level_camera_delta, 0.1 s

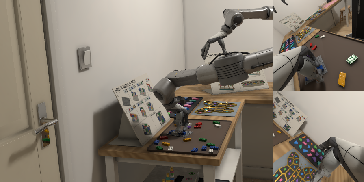R 427 231 2014, 0 100 0, -97 0 23, 104, tips 9 -10 133, 25 112 135, 7 113 135, -11 113 131. L 173 506 1549, 2 100 -9, -57 -7 -82, 1, tips 18 -38 122, 19 -64 123, 7 -47 72, -11 -45 64. Camera 528, -1 19 98, 100 6 0

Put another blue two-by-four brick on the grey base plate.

R500500500 L499505500500500500499t500497498i500503499m500500500r500500501
